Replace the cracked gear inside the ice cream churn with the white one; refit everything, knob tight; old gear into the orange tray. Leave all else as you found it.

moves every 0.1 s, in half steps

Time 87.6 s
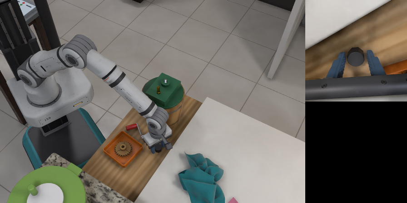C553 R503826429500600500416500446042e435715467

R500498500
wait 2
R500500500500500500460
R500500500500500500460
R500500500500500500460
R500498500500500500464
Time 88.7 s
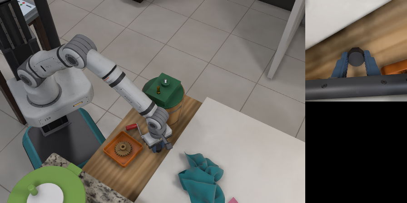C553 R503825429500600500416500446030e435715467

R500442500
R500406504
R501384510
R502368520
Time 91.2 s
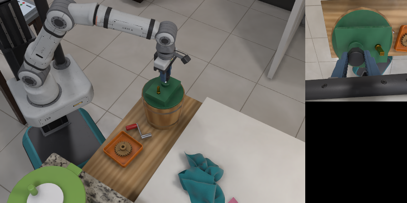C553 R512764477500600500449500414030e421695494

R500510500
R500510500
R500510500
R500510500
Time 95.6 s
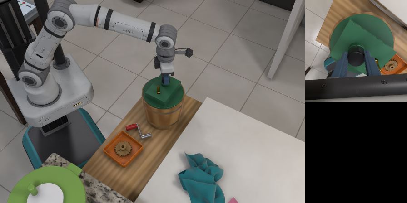C553 R512768477500600500508500400030e421695494

hold
R500500500500500500514
R500500500500500500510
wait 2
R500500500500496500500
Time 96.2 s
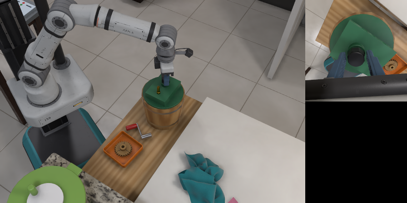C553 R512768477500600500508500400040e422695494

R500500500500462500500
R500502500500418500500
R500502500500388500500
R500502500500380500500
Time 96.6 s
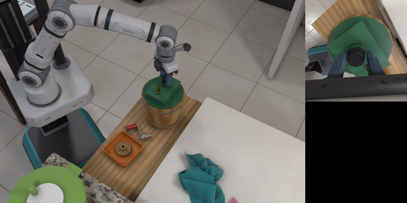C553 R512769477500600500553500415040e422695494

R500500500500378500500
R500500500502378500500
R500500500502378500500
R500500500500380500500
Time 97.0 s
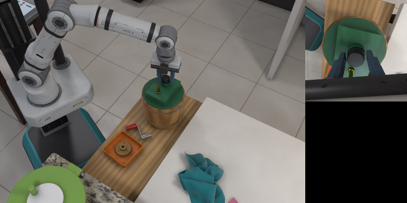C553 R512769477500600500599500483040e422695494

R498500500500380500500
R498498500500378500500
R500500500500378500500
R500500500500378500500
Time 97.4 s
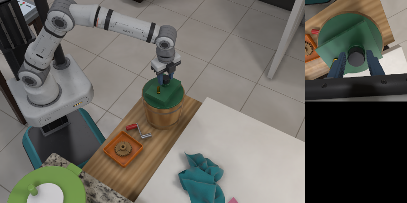C553 R512769477500600500578500563040e421695494

R500500500500380500500
R500500500500380500500
R500498500500378500500
R500498502500378500500
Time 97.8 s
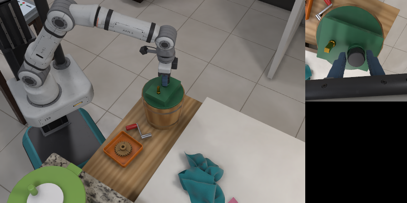C553 R512769477500600500516500599040e421695494

R500500500500378500500
R498500500500380500500
R498500500500380500500
R500498500500378500500
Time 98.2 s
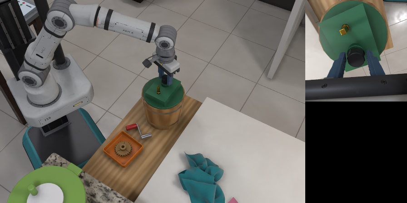C553 R512769477500600500429500570040e421695494

R500500500500378500500
R500500500500378500500
R498500500500380500500
R500498500500380500500
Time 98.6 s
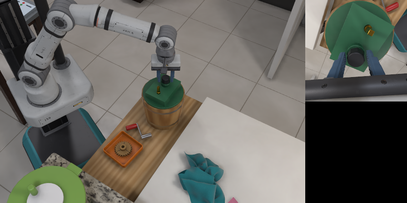C553 R512769477500600500400500503040e421695494

R500500500500378500500
R500500500500382500500
R500500500500416500500
R500500500500462500500
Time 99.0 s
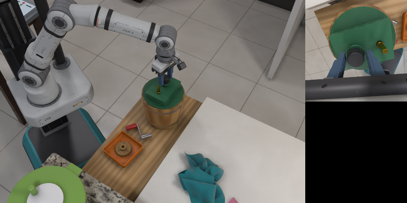C553 R512769477500600500433500426040e421695494

hold
hold
hold
R500498500500500500460
hold
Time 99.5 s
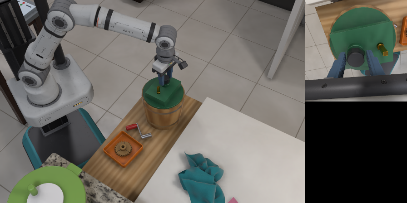C553 R512769477500600500436500424040e422695494

hold
hold
hold
hold
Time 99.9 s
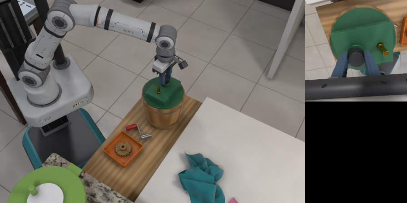C553 R512769477500600500436500424030e422695494

R498500500500518500500
R498500500500560500500
R498500500500600500500
R498500500500618500500
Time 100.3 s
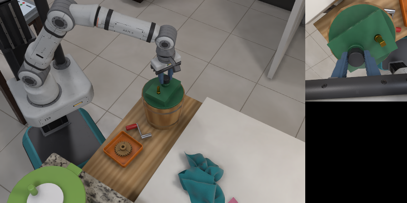C553 R512769477500600500408500461030e421695494

R498500500500622500500
R498500500500622500500
R498500500500622500500
R498500500500622500500
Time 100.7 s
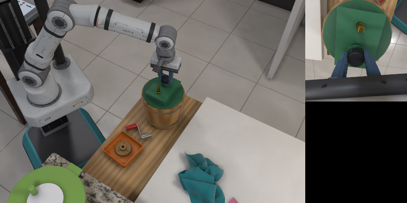C553 R512769477500600500410500543030e421695494

R498500500500622500500
R498500500500620500500
R500500500500620500500
R500500500500622502500
